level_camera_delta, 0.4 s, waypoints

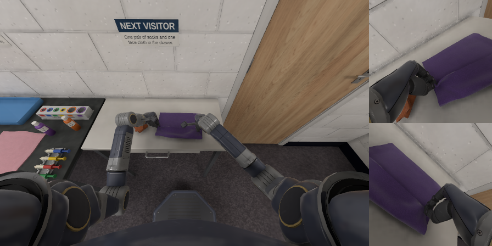R 80 629 401, 0 100 -1, -6 1 100, 0, tips 18 34 124, 21 43 123, 8 47 126, -13 47 122, -28 49 109. L -165 628 418, 26 97 -4, -12 -1 -99, 0, tips 14 -44 124, 22 -50 126, 5 -47 125, -13 -47 122, -27 -49 109. Base. Head 0 55. Camera 1460, 0 82 57, 100 0 0

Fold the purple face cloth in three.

R500503502501500500528t497489501i500527503m497518500r500520500l500520501 L499504503501500500530t501521501i499479500m499477502r500482501l500478500 B500500500
